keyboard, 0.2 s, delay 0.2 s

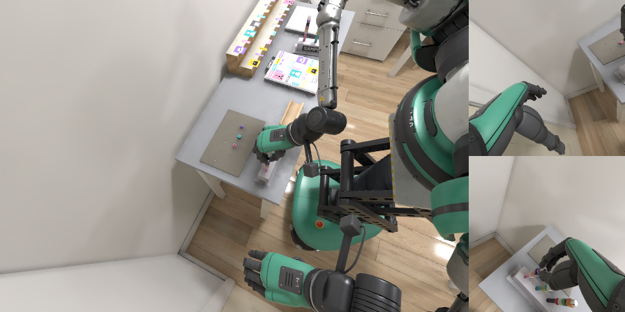R 44 573 234, 0 100 -1, -98 0 19, 3, tips 15 37 124, 24 55 125, 6 56 125, -10 43 56, -22 42 51. L 43 521 -37, 0 100 0, 98 0 -22, 96, tips 15 12 123, 21 -106 124, 4 -106 125, -13 -107 122, -28 -104 102. Base. Camera 1537, -9 92 39, 100 10 0

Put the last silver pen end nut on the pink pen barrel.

R> e9 x3
